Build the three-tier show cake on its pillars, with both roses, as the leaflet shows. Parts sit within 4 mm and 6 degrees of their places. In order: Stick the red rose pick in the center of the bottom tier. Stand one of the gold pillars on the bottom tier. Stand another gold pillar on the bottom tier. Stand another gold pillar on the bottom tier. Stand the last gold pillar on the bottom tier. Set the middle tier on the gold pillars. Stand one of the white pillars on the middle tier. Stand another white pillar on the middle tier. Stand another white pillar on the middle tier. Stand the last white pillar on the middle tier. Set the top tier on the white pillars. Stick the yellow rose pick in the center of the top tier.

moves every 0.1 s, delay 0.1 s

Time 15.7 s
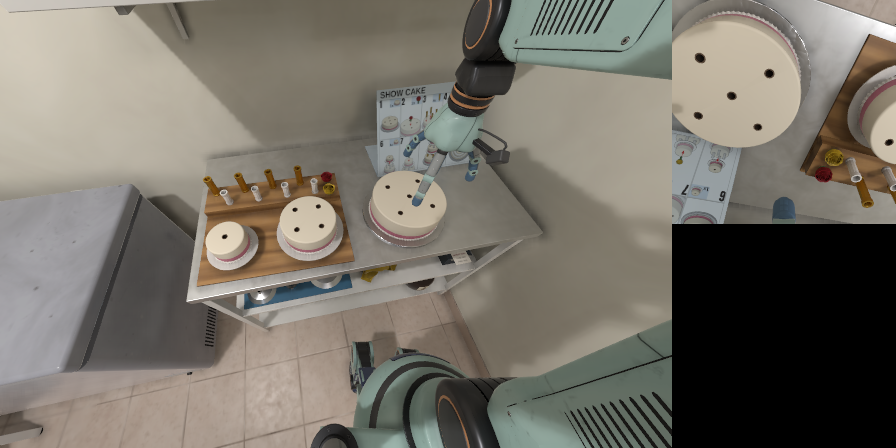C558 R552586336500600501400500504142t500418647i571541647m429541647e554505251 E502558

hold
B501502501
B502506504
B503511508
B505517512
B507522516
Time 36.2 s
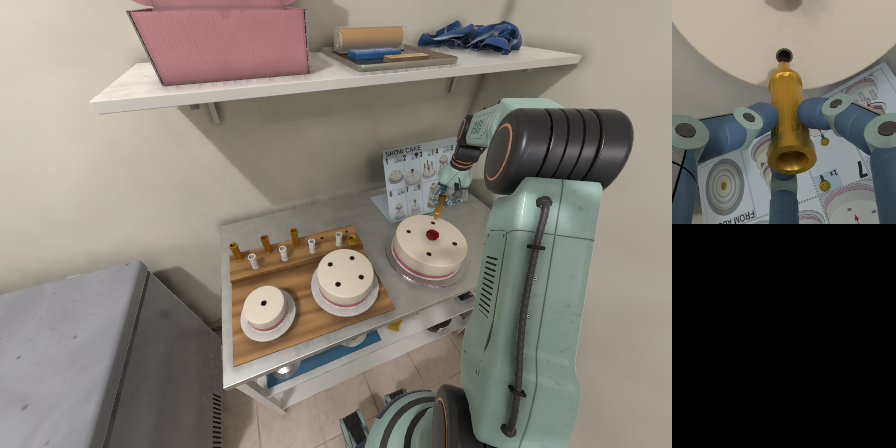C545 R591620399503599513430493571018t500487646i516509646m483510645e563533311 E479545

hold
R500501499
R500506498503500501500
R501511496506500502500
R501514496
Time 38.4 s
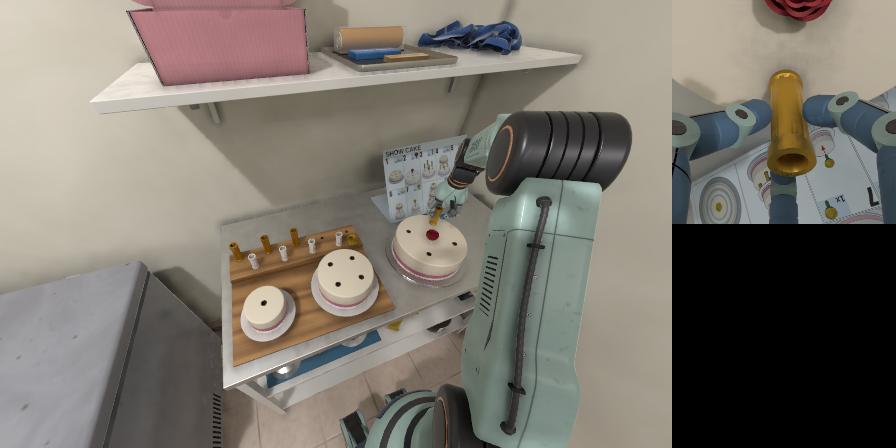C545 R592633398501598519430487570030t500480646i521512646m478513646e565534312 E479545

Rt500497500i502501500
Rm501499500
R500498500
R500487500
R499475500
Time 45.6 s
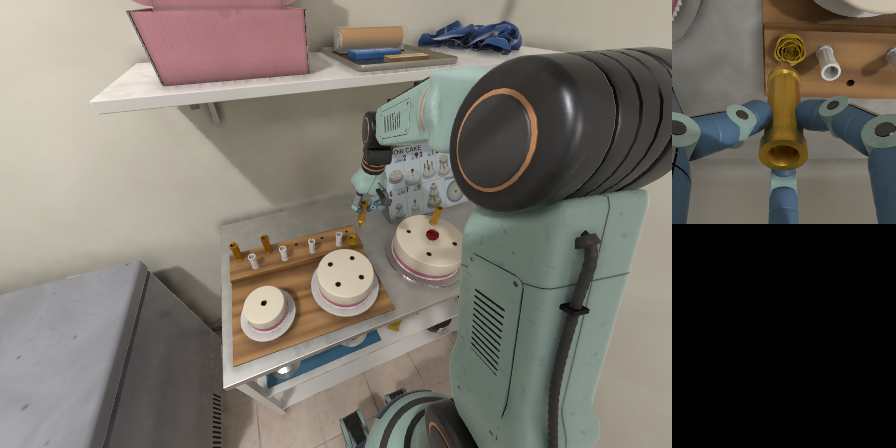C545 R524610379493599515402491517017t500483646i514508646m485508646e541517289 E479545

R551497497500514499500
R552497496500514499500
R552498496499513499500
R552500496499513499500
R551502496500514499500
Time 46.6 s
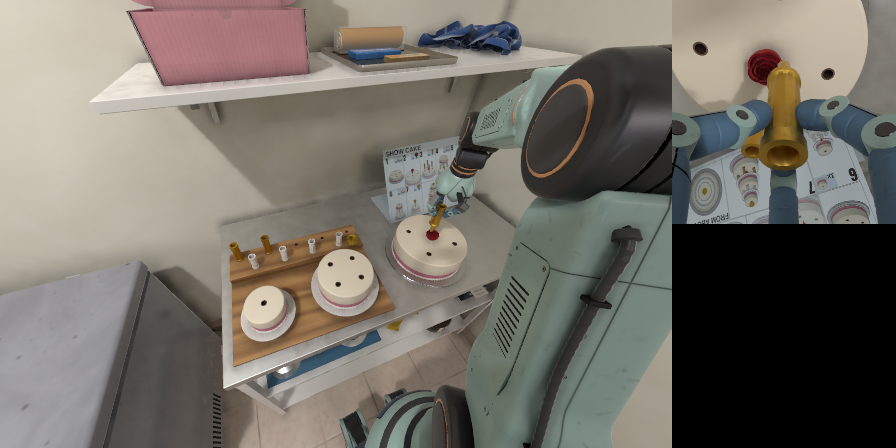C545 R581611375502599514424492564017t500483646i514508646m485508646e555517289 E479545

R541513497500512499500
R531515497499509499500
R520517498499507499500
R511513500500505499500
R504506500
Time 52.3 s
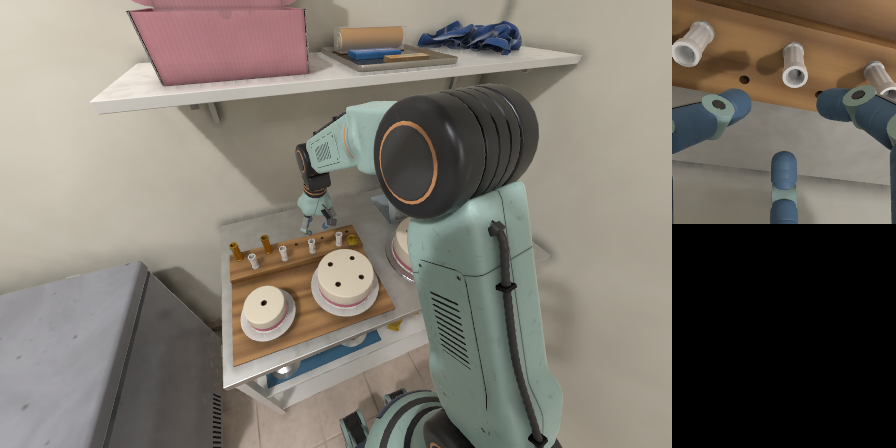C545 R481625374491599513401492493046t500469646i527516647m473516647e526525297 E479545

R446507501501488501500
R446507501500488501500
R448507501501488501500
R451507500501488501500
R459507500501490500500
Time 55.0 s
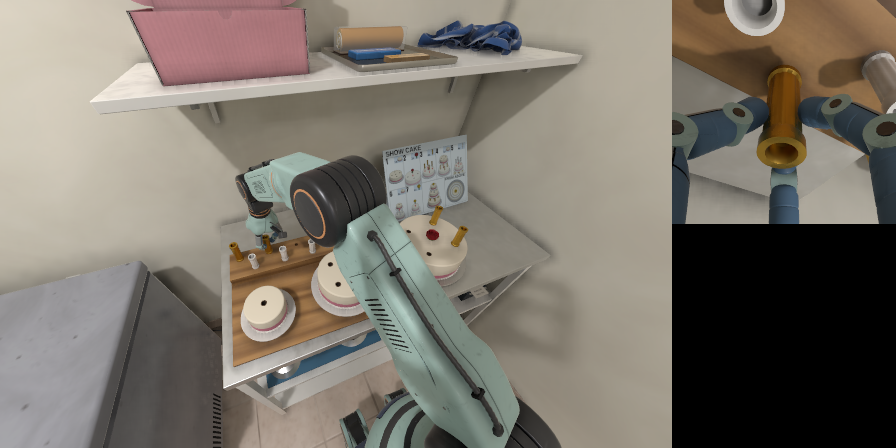C545 R440645375486599510409491460021t500481647i517509647m486509647e502548309 E479545

Rt500505497i489493494m510493494
R500498500i491494495m510494495
R500489500
R500479500t500506497m509496495
R502471500500502500500t500507497
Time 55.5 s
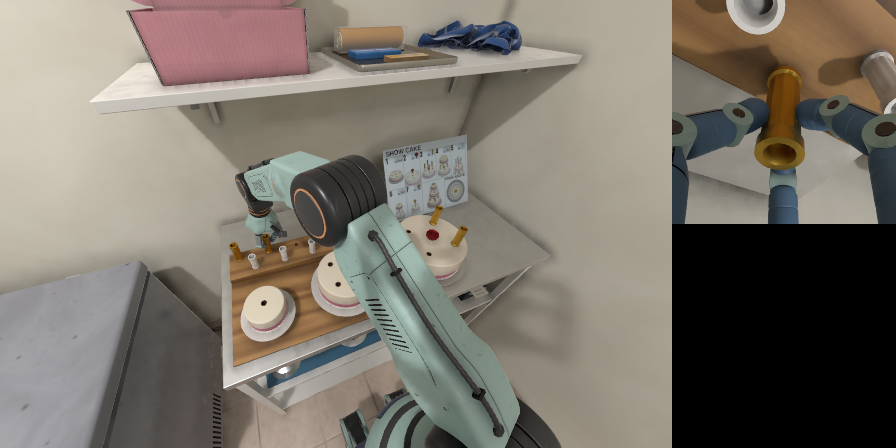C545 R440643375486599510409491460018t500481646i515508646m486507646e502548309 E479545

R505467500500504500500i491495496m510496495
R516467501500507500500
R528470503500509500500i490495495
R540475504500511500500m510495495
R547479505499512500500t500507497i489494495
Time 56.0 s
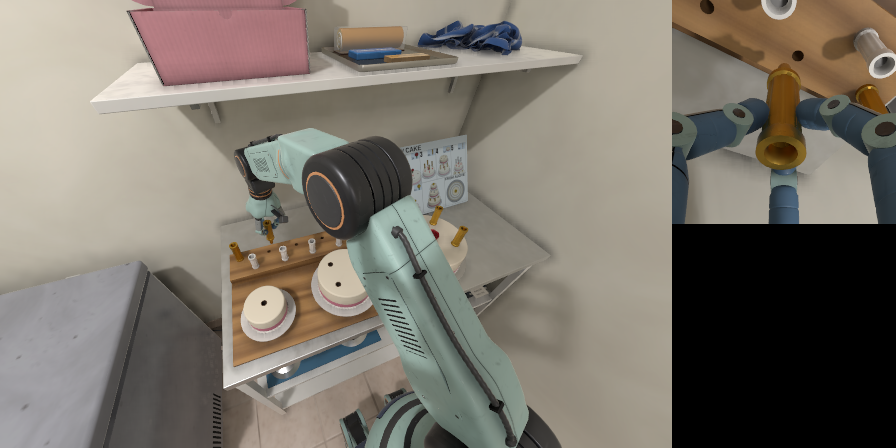C545 R447627376487598512405491469018t500481646i515508646m487507646e508539305 E479545

R551483505499512499500t500508497m511494495
R553486505499512499500t500509496i488493494m511494494
R553490504499512499500
R553492505499512499500
R553493505500512499500
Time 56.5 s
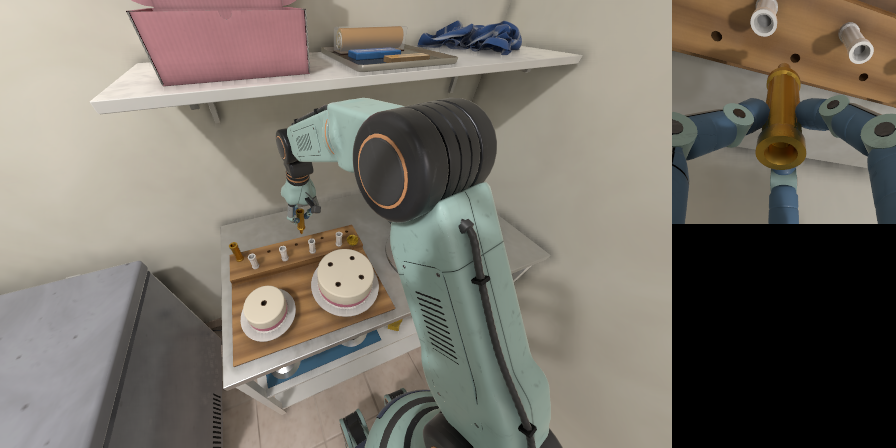C545 R475618378490599513401491491018t500481646i515508646m487507646e523527299 E479545

R553495505500513499500
R554497505499513499500
R554498505499512499500
R554499505500512499500
R553501505500512499500
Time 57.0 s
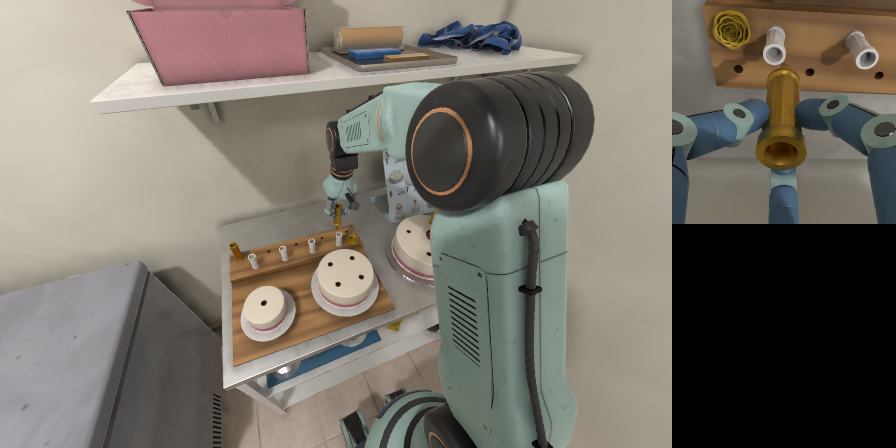C545 R505615381494599514401491515017t500481646i515508646m487507646e534522296 E479545

R554501506499513500500
R553502506499512500500
R553503505500512499500
R553504505500512499500
R553504505499512499500
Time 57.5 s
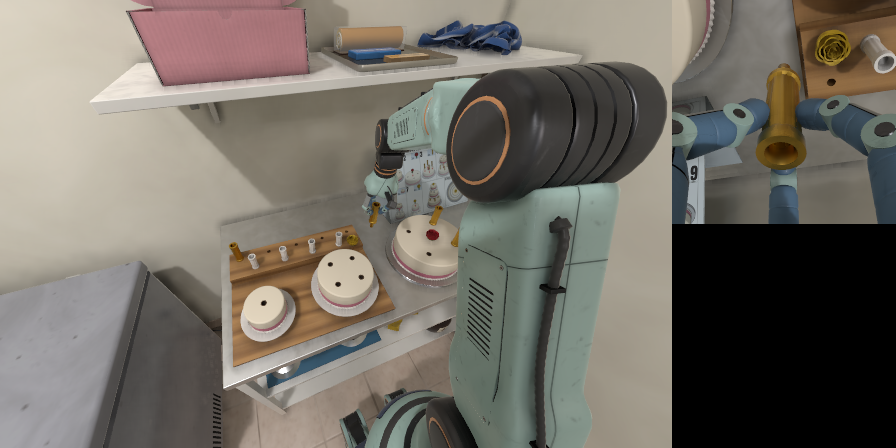C545 R534616384497599515408491537017t500481646i515508646m487507646e543520295 E479545

R551505505499512499500
R546504505500511499500
R538504504500509499500
R529505502500507499500
R521505502500505499500
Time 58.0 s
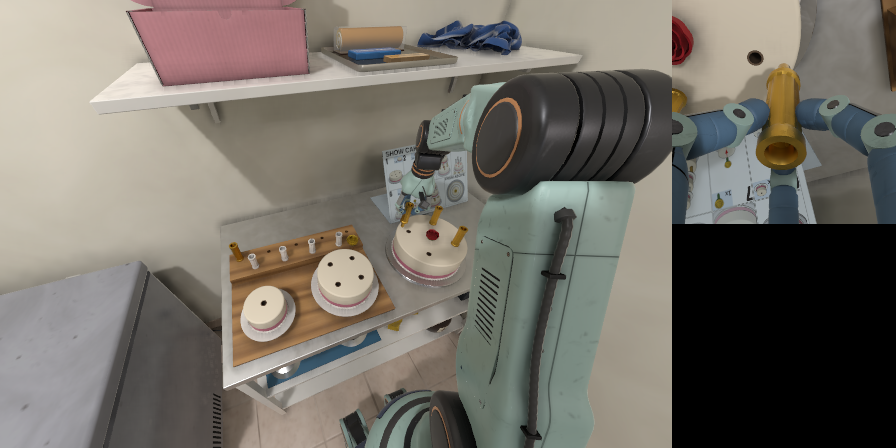C545 R561619387500599514417492556017t500481646i515508646m487507646e550522299 E479545

R511503501
hold
R500499500
hold
R500501500
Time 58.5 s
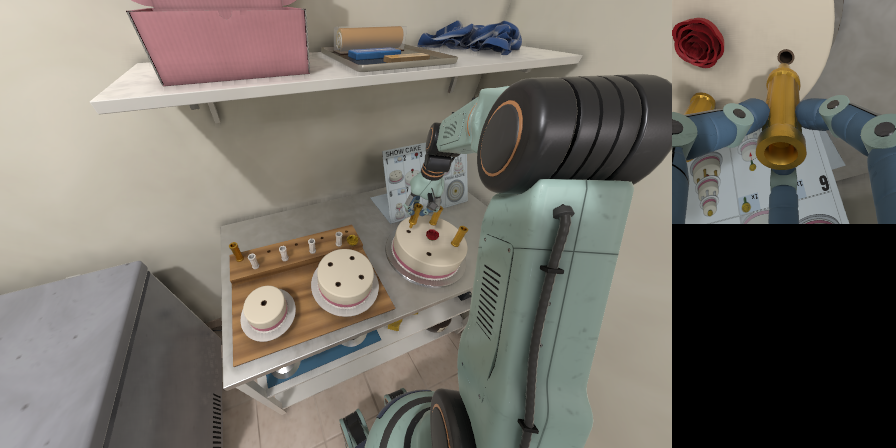C545 R567620387502599514420493559017t500481646i515508646m487507646e552523300 E479545

R498506502498500499500
R497511503497500499500
R498515502498500499500
R499516500
R499515500
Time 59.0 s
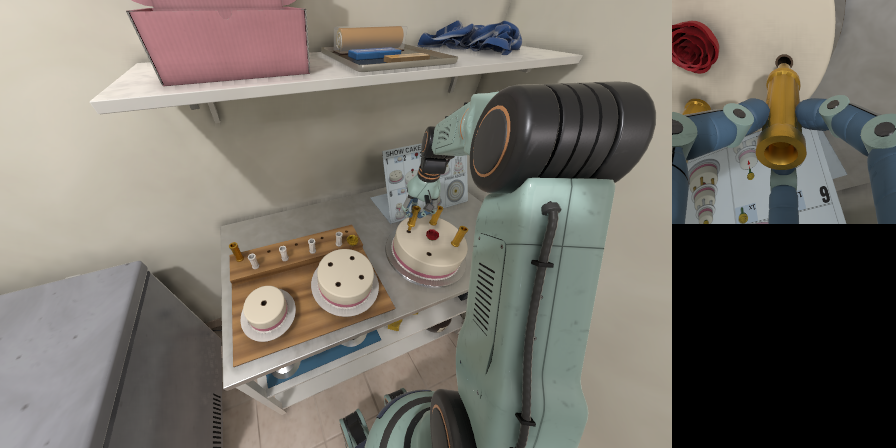C545 R566624388503599511420496559017t500481646i515508646m487507646e552525303 E479545

R500515500
R500514500
R500511500
R500506500
hold
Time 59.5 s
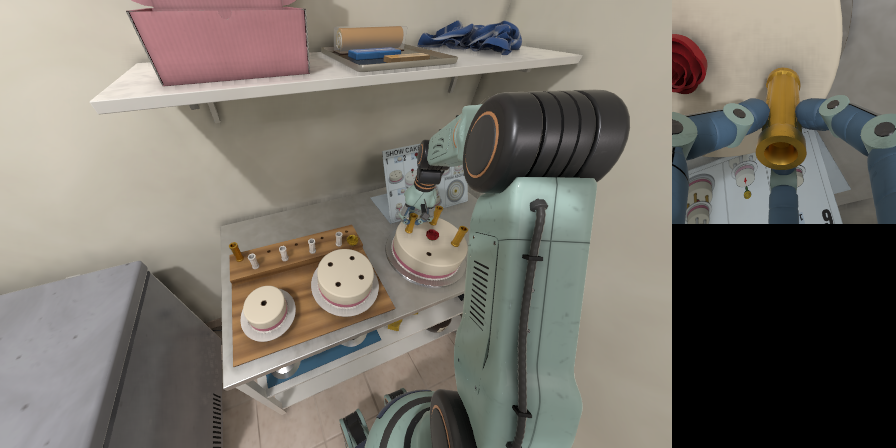C545 R566632388503599511420496559017t500481646i515508646m487507646e552528306 E479545

hold
Rt500507497i491494495m508496496
Rt500502499i497498499m503499499
Rt500499500i501501500m499501500
Rt500497500i503502500m497502500
Rt500495500i504503500m496502500
Rt500487500i512507500m487508500
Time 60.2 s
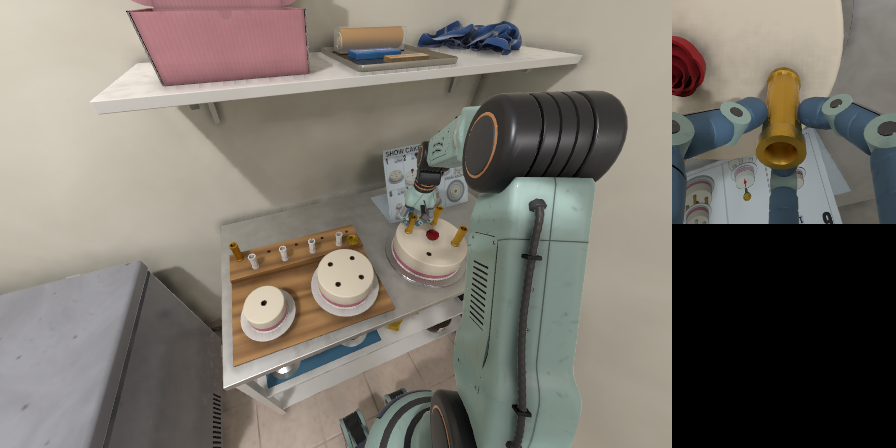C545 R566633388503599511420496559022t500479646i517509647m485509646e552528307 E479545

Rt500491500i510506500m489507500
hold
Rt500499500m496502500
hold
R500498500
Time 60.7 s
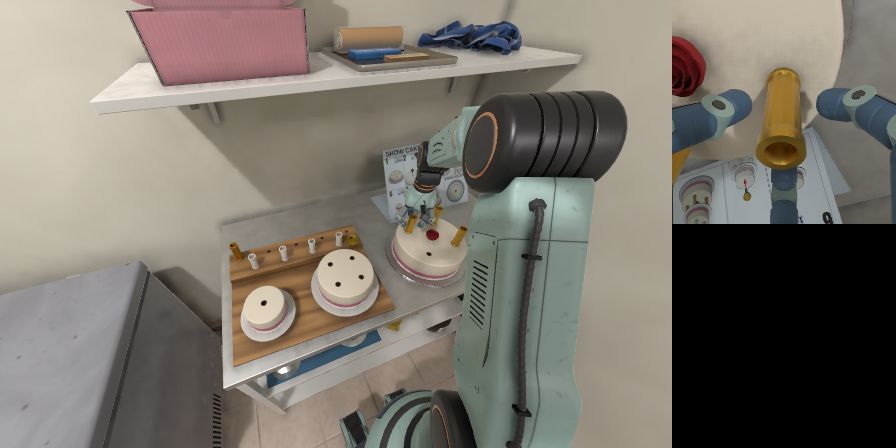C545 R566633388503599511420496559046t500469646i527516647m473515646e552528307 E479545

R500488500
R500476500
R496473499500499500500
R491476499500497500500
R480481498500495500500
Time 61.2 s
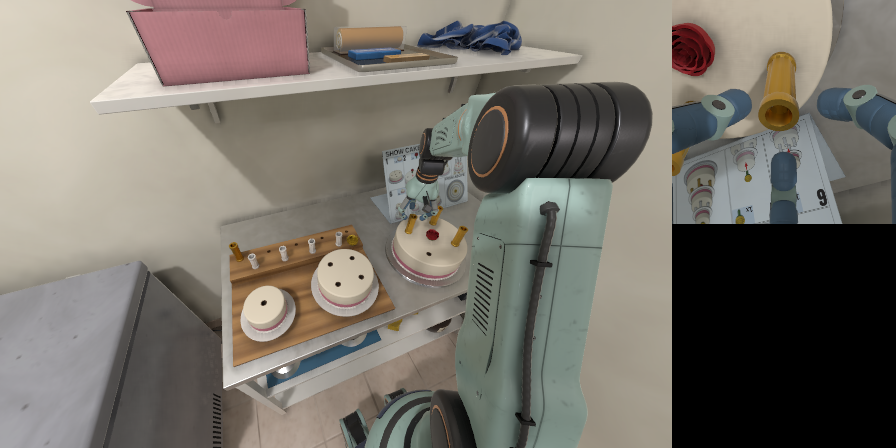C545 R564623388503599511419496558046t500469646i527516647m473515646e552525303 E479545

R469486496500493501500
R459491494500492501500
R452495493500491500500
R449498493501491500500
R448500493501491501500
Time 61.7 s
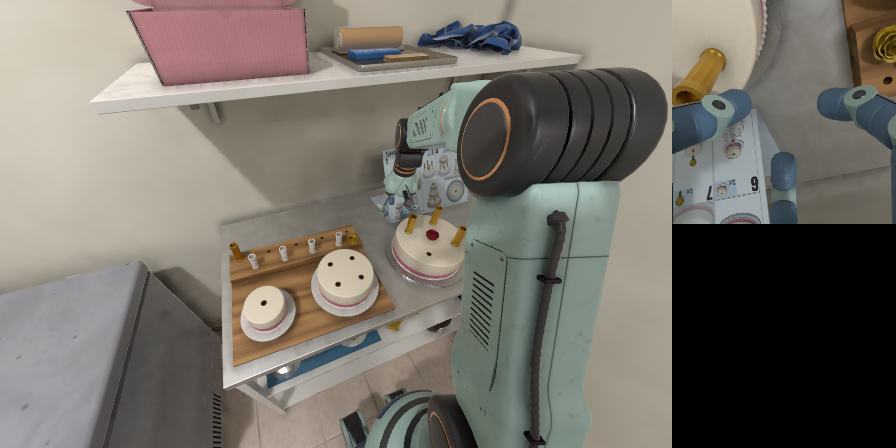C545 R544617385501599512411496546046t500469646i527516647m473515646e546522298 E479545

R448500492500490501500
R449500492500491501500
R449501493500491501500
R449502493501490501500
R449503493501491501500
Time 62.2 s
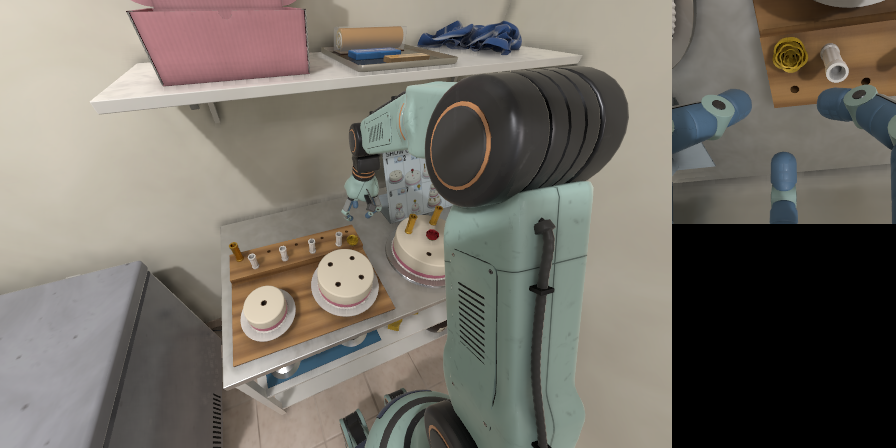C545 R515617381498599513405495530046t500469646i527516647m473515646e537521296 E479545

R449504492500491501500
R449504493500491501500
R449504493501490501500
R449504493501490501500
R449505493500491501500
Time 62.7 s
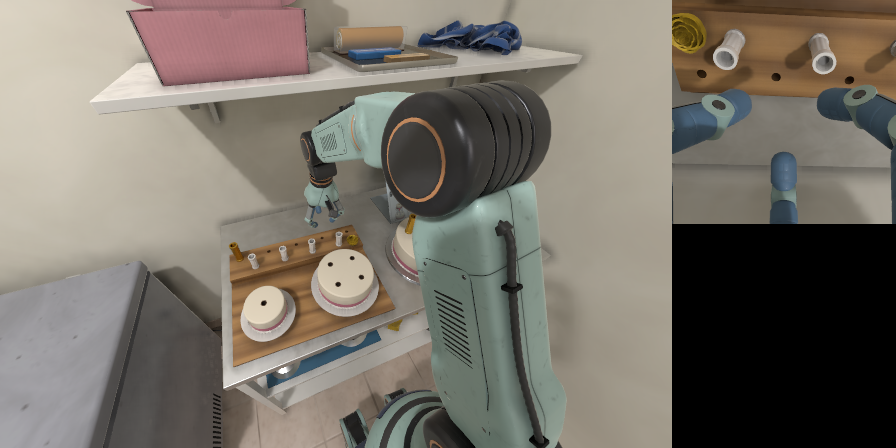C545 R487619377495599513401494512046t500469646i527516647m473515646e528524297 E479545

R450506493500491501500
R449507493501491501500
R449507493501491502500
R449507493500490502500
R450507493500490501500
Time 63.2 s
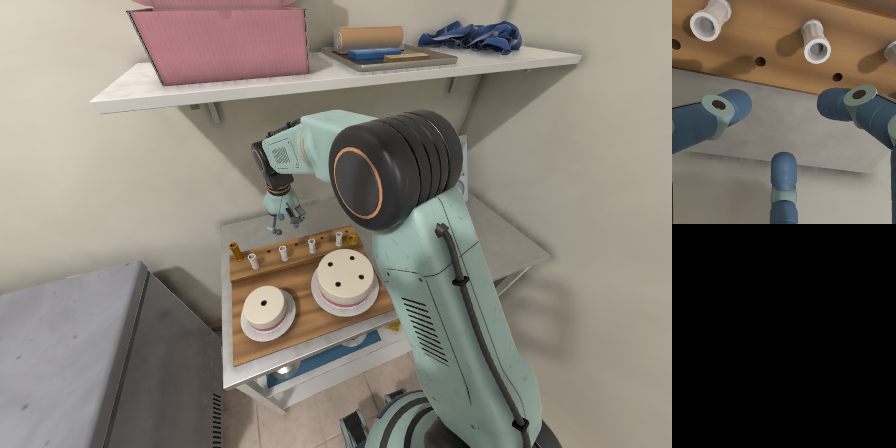C545 R459623373492599513400492495046t500469646i527516647m473515646e515531300 E479545

R449508493501491501500
R449509493501491501500
R451509493501491501500
R453509493501491501500
R456509494501492501500
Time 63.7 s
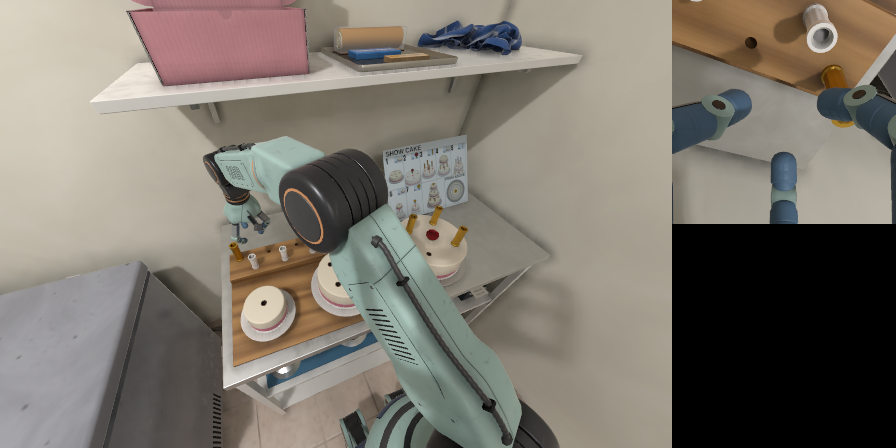C545 R431627368489599512403492477046t500469646i527516647m473515646e500543303 E479545

R464508495500493501500
R472508496500495501500
R481509498501497501500
R489509499501498501500
R496505499
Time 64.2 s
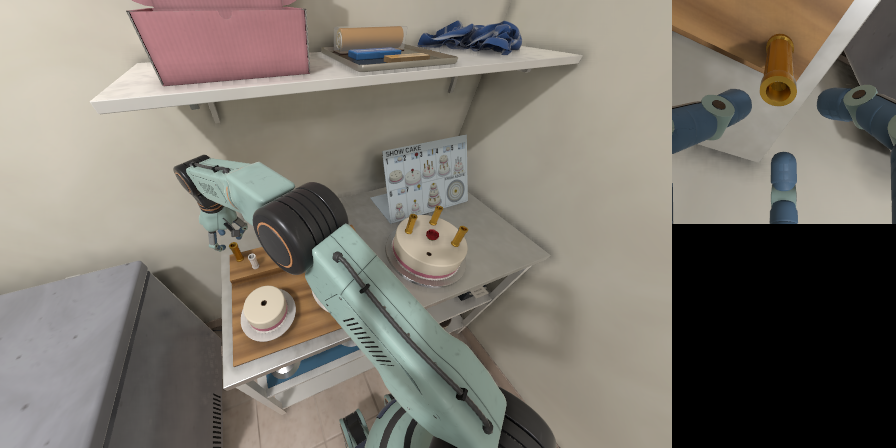C545 R415632366487598512406492467046t500469646i527516647m473515646e489556304 E479545

hold
R500500500500500500500
hold
hold
R505507502t500504500i496498500m504498500
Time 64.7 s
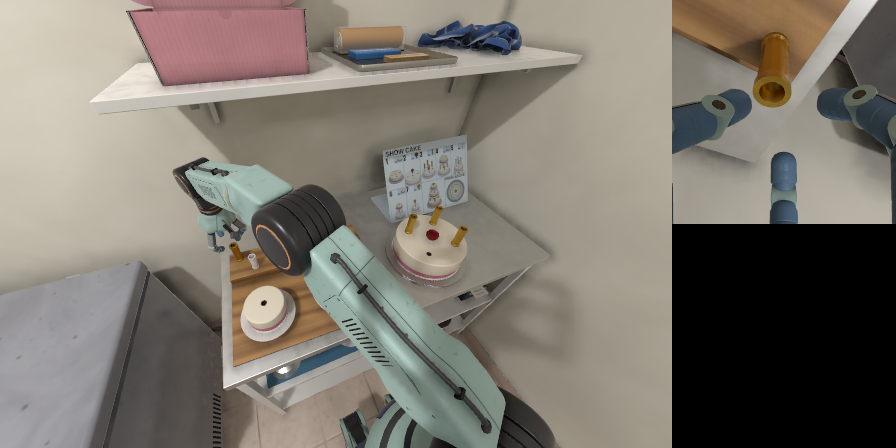C545 R414633366487598512406491467046t500469646i527516647m473515646e489557304 E479545

R509514503
R507519502i496498500
R503521501t500504500i496497500m503498500
R500520500i496497500m503498500
R500517500t500504500i496497500m503498500
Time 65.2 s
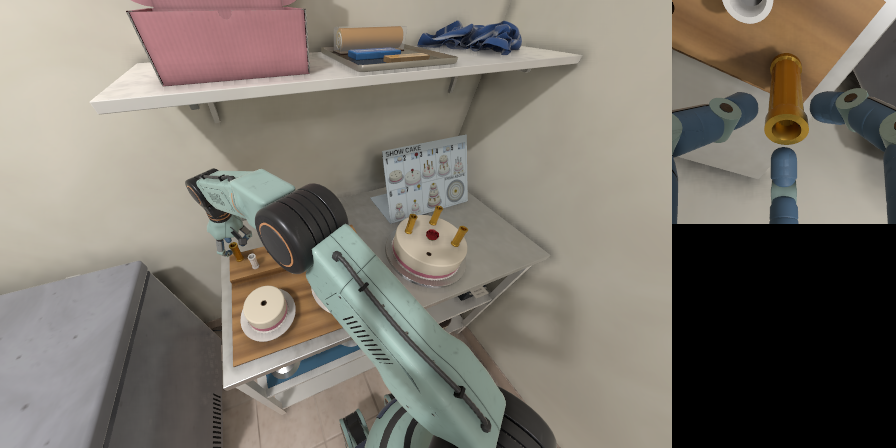C545 R416642367487598512406491467036t500474646i522513647m477513646e489558305 E479545

R500509500t500504501i496498500m503498501
Ri496498500m503498501
Rt500504500i496498500m504498500
Rt500505500i496498500m505497500
Rt500506500i495498500m505497500
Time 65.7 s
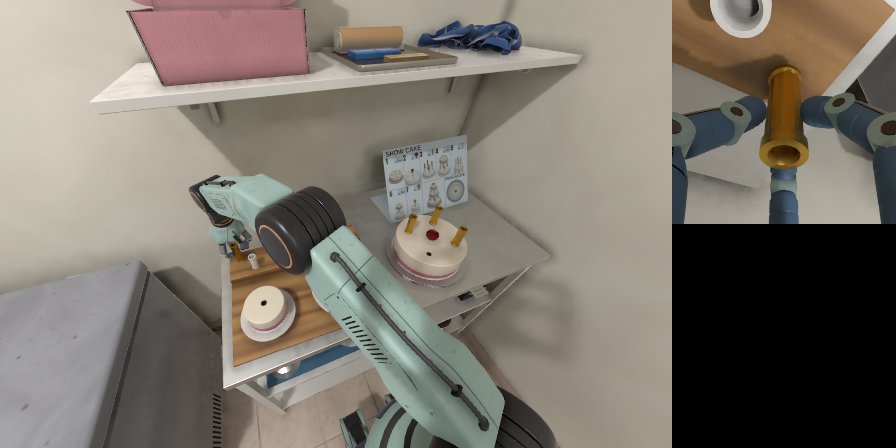C545 R416645367487598512406491467024t500480647i517510647m482510647e489559306 E479545

Rt500505500i495497500m505497500
Rt500502499i497498499m503498499
R500501500t500505497i493495496m508496496
R500501500t500509495i488493493m512493493
Rt500510495i487493492m513493492
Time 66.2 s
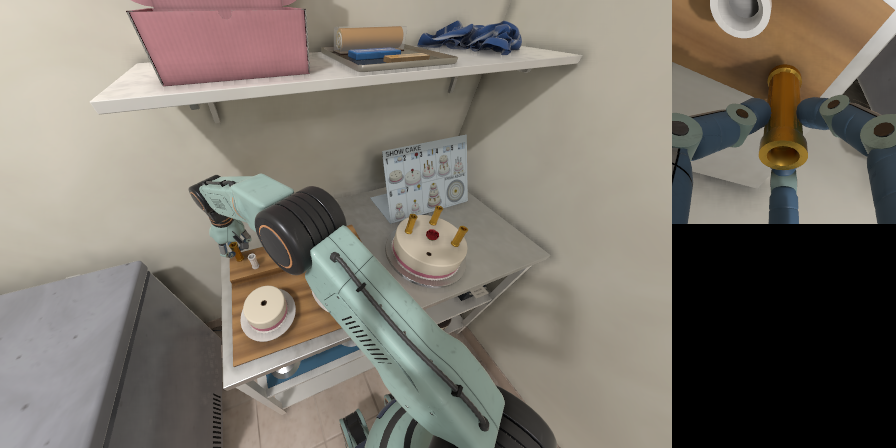C545 R416645367487598512406491467019t500482647i515509647m485509647e489559306 E479545

R500494500m512493493
R500484500i488493493
R501475500
R503470500500502500500
R511469501499505500500
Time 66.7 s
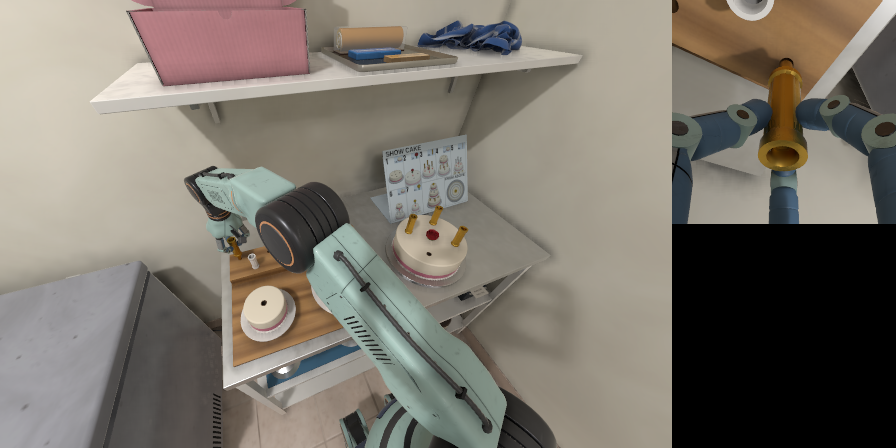C545 R417637367487598512406491467018t500483646i515508646m485508646e490557305 E479545

R522469502499507500500
R535472503500508500500
R545477503500509499500
R550482503499510499500
R553486503499510500500
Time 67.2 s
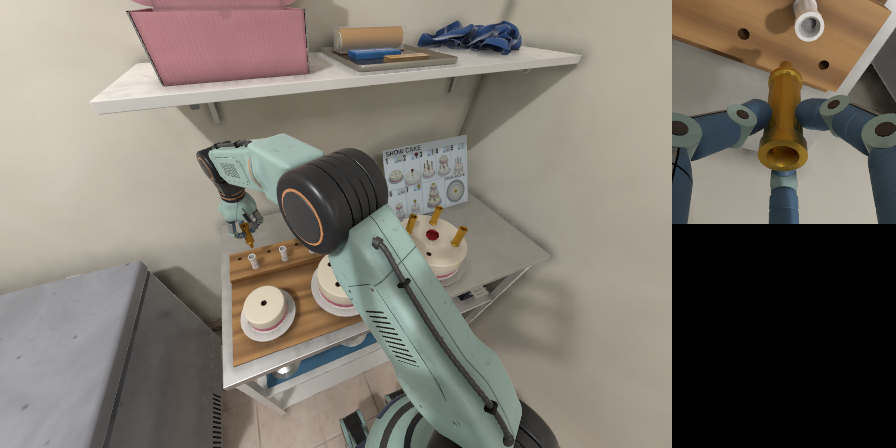C545 R431624368488598513403491480018t500483646i515508646m485508646e500542302 E479545

R553488503500510500500
R553489502499510499500
R553490502499510499500
R553491501499510499500
R553492500499510499500
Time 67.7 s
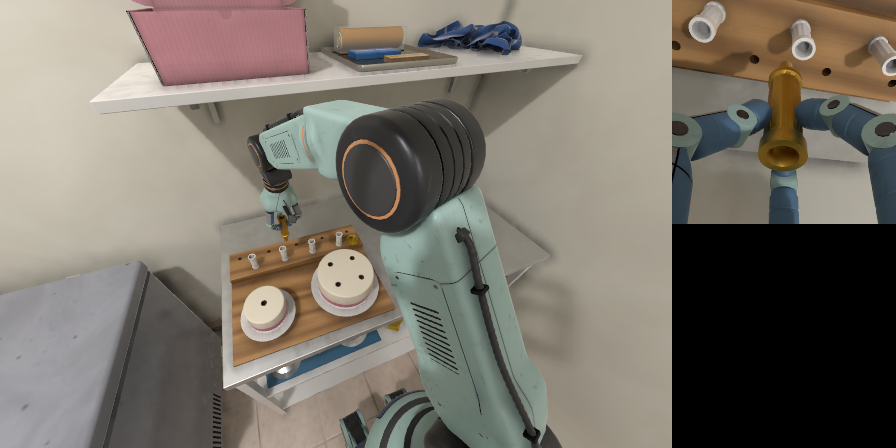C545 R463617369491599514400491501018t500483646i515508646m485508646e517527296 E479545

R553493500500511499500
R553495500500511499500
R554496499499510499500
R554498498499510499500
R553500496499510499500
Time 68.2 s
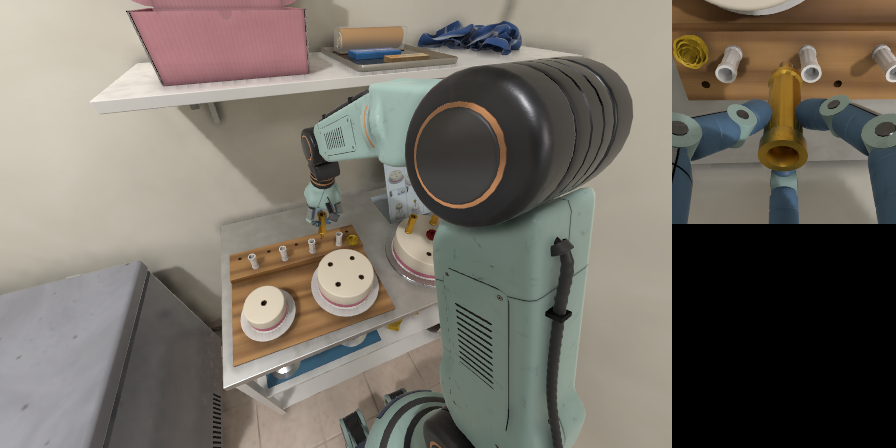C545 R493614369494599515402491520018t500483646i515508646m485508646e531519289 E479545

R553502495499510499500
R553503495500510499500
R553503495500510499500
R553503495499510499500
R553503495499510499500
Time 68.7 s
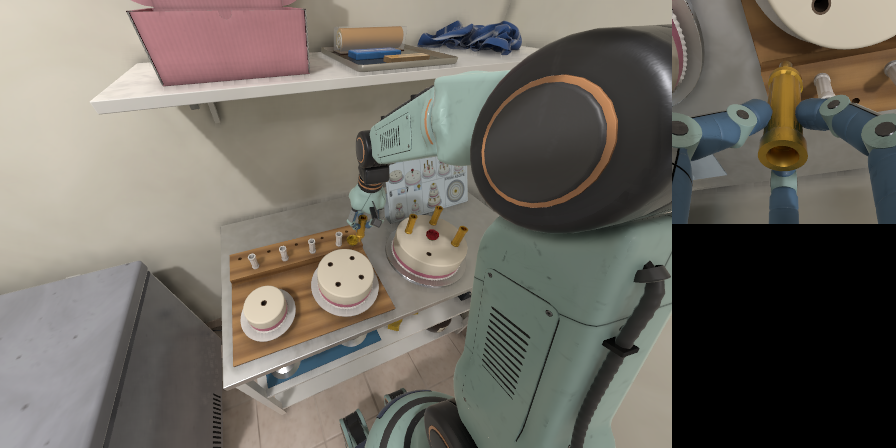C545 R523615367497599515408492539018t500483646i515508646m485508646e540514282 E479545

R553503495500510499500
R553502495500510499500
R554502495499510499500
R553502495499510500500
R552502496500510499500
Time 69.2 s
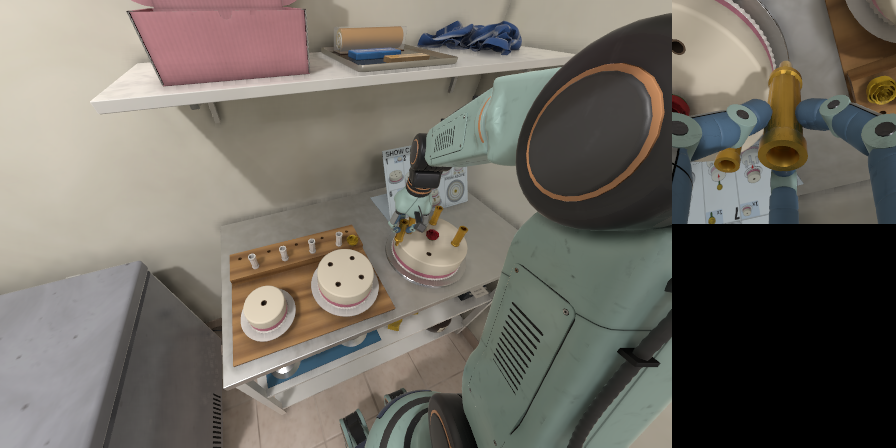C545 R553616364500599514417492555018t500483646i515508646m485508646e546513279 E479545

R547502497500509499500
R541503497499508499500
R532505498499506499500
R521508498500505499500
R512508499m510493495
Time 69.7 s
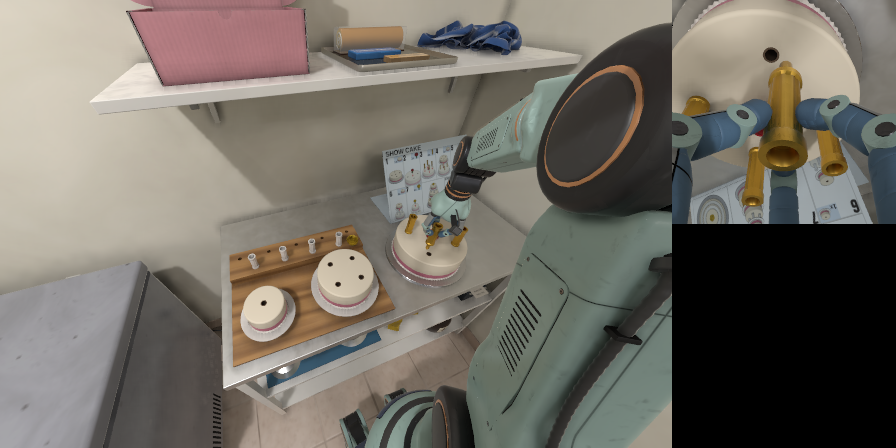C545 R575618362502599513426493567018t500483646i515508646m485508646e551514281 E479545

hold
hold
hold
R500506500501501498500
R500512500502501497500
